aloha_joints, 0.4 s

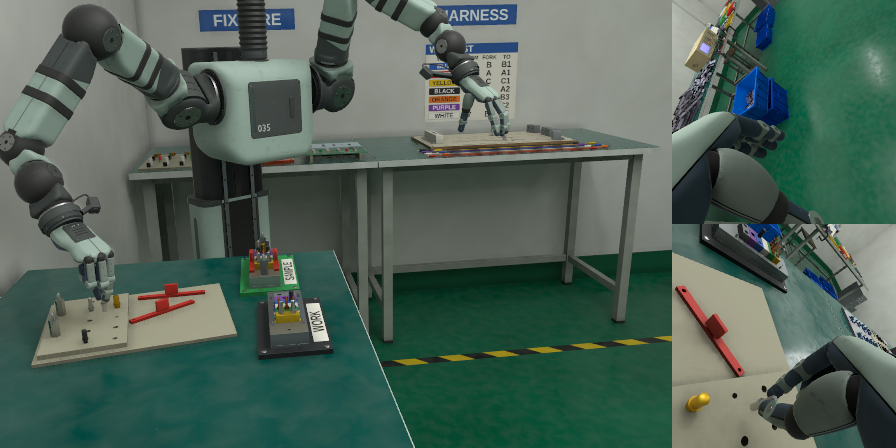R joints 136 43 -56 96 -58 -6 -58, 382 -531 57, 8 2 -100, 97 22 8, 0, tips 13 31 104, 14 46 105, 5 37 57, -8 34 51. L joints 157 -14 -38 120 -40 -6 -5, 481 289 236, 0 0 -100, -100 0 0, 81, tips 13 10 103, 18 -89 104, 3 -89 105, -11 -90 102. Torso joints 687. Base. Camera 1299 -836 416, -73 63 -27, 66 75 -3
[2.737, -0.252, -0.671, 2.103, -0.696, -0.109, -0.091, 1.00, 0.013, 0.010, 0.103, 0.018, -0.089, 0.104, 0.003, -0.089, 0.105, -0.011, -0.090, 0.102, 2.381, 0.754, -0.982, 1.680, -1.015, -0.112, -1.006, 0.00, 0.013, 0.031, 0.104, 0.014, 0.046, 0.105, 0.005, 0.037, 0.057, -0.008, 0.034, 0.051, 0.687, 0.000, 0.000, 0.000]

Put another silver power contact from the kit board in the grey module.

[2.738, -0.254, -0.671, 2.104, -0.696, -0.109, -0.090, 1.00, 0.013, 0.010, 0.103, 0.018, -0.089, 0.104, 0.003, -0.089, 0.105, -0.011, -0.090, 0.102, 2.345, 0.564, -0.815, 1.783, -0.944, -0.054, -0.966, 0.00, 0.014, 0.035, 0.103, 0.014, 0.043, 0.104, 0.005, 0.037, 0.057, -0.008, 0.034, 0.051, 0.687, 0.000, 0.000, 0.000]
